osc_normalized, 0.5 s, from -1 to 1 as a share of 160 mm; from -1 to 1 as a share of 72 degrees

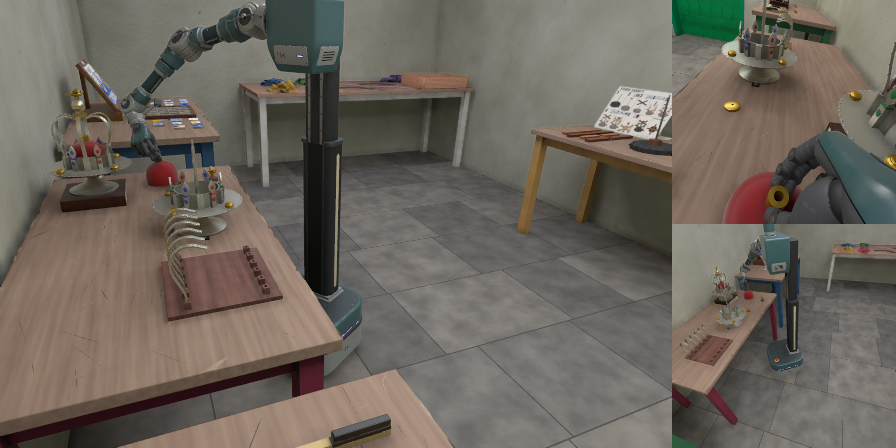R 270 -512 835, -28 33 -90, 75 66 0, 17, tips 15 27 124, 23 59 125, 6 59 125, -10 40 63, -21 40 56. Base. Camera 1279 979 1308, -76 -51 -40, -56 83 3

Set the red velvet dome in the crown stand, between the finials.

[-0.003, 0.001, 0.139, 0.000, 0.000, 0.000, 0.99, 0.001, 0.055, -0.020, -0.004, -0.032, -0.012, 0.002, -0.028, -0.018, 0.001, 0.005, -0.026, -0.005, 0.006, -0.018, 0.000, 0.000, 0.000]
